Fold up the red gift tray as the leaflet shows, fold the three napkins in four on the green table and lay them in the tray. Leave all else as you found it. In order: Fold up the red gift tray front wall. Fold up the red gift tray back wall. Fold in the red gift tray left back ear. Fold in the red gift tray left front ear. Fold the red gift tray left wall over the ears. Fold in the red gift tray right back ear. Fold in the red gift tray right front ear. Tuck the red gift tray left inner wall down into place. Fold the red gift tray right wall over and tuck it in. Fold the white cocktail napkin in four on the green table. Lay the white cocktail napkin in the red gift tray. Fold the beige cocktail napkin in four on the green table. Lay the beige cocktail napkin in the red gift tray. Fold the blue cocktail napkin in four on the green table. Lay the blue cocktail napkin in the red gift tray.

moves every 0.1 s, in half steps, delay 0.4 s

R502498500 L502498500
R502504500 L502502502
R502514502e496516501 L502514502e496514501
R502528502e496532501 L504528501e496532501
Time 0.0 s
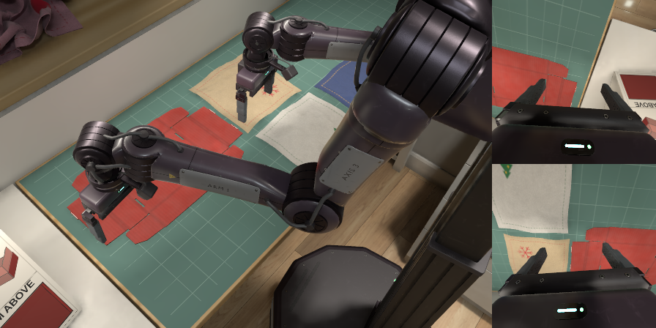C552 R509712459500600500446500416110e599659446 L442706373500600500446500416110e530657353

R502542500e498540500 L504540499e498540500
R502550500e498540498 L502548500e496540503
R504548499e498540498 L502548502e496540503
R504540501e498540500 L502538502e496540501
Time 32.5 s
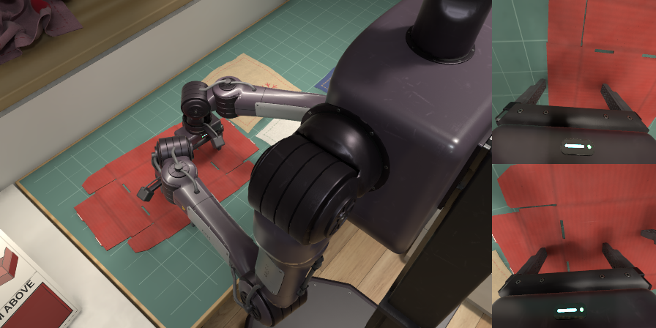C552 R474746443499600501425500434110e561679422 L464746405497600504434495575110e513687328

hold
hold
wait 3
L500500500500500500497
hold
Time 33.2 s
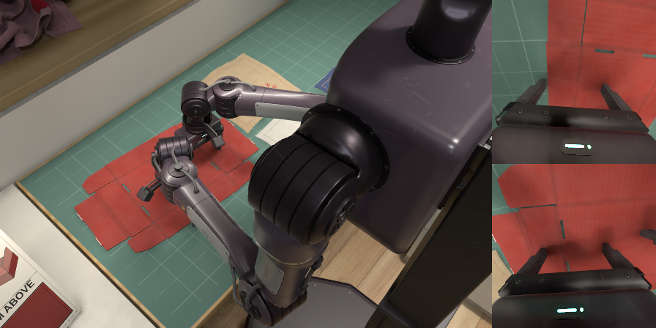C552 R474746443499600501425500434110e561679422 L464746405497600504434495575110e513687328

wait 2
L500500500500500500497
hold
L500500500500500500497
hold
L500500500500500500497
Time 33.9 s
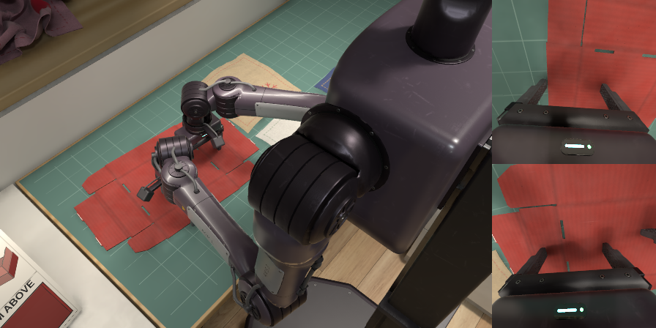C552 R474746443499600501425500434110e561679422 L464746405497600503434495575104e513687328

hold
L498500501503500501497
hold
L497500503500500500497
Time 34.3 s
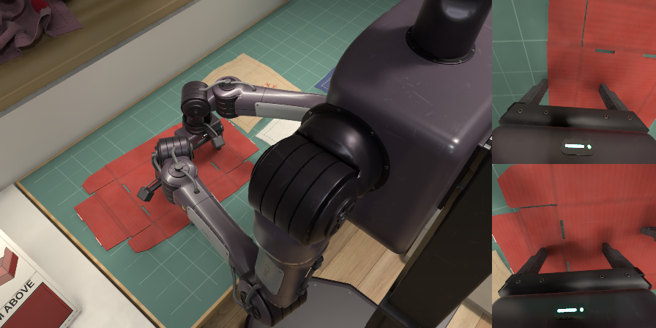C552 R474746443499600501425500434110e561679422 L464746405497600503434496575100e513687328

hold
L495500504501500502497
hold
hold
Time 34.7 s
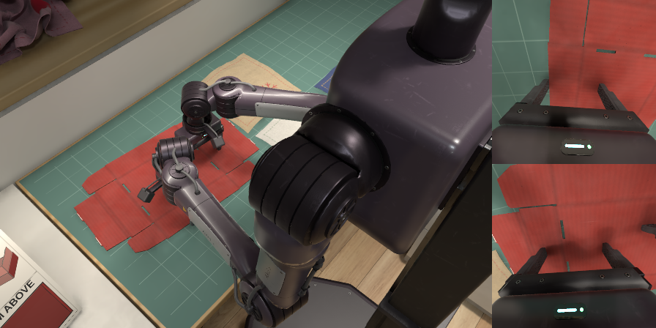C552 R474746443499600501425500434110e561679422 L465746404497600503434496575096e514687327

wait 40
L495496504
L494492507
L494490507
L494488507
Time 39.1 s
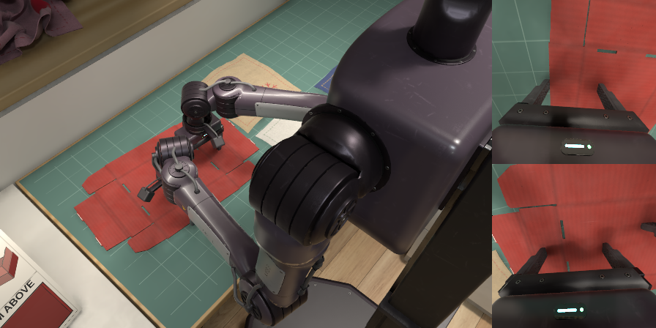C552 R474746443499600501425500434110e561679422 L465746404498600502434497575094e514687328

L494488507
L494490507
hold
hold
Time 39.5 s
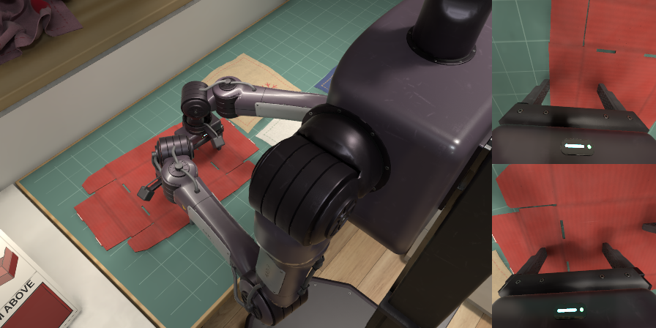C552 R474746443499600501425500434110e561679422 L465745404498600502434497575094e514687328

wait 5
L494492507
L494488507
L492486507
L492484507
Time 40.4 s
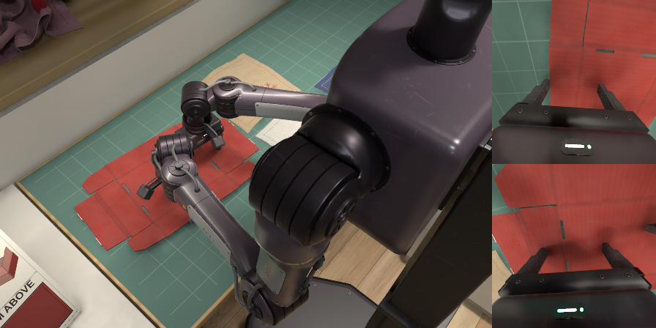C552 R474746443499600501425500434110e561679422 L465744404498600502434497575094e514687328

L493484509
L493484509
L497490503502500499497
L499492503
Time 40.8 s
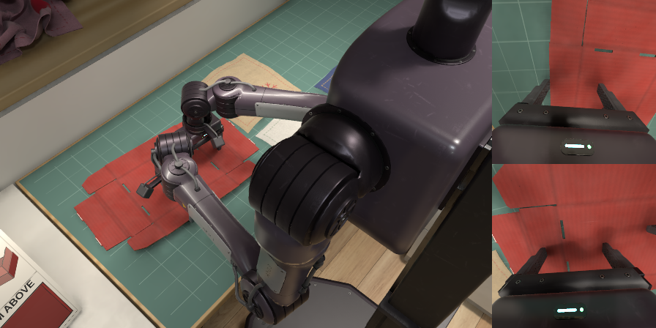C552 R474746443499600501425500434110e561679422 L464743405497600502434497575094e514687329

L500496500
hold
L500500500500500500497
L500500500
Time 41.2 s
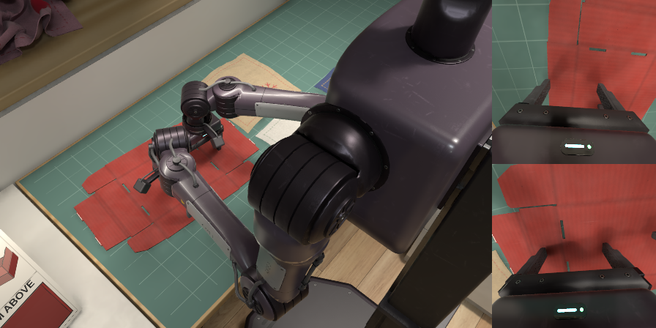C552 R474746443499600501425500434110e561679422 L463740406497600504434495575092e515687330

L500500500500500500497
hold
L500500500500500500497
hold
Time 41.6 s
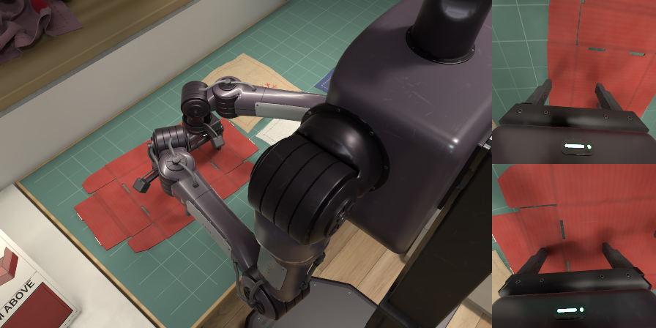C552 R474746443499600501425500434110e561679422 L463739406497600504434495575086e515687330

L500500500500500500497
hold
L500500500500500500497
hold
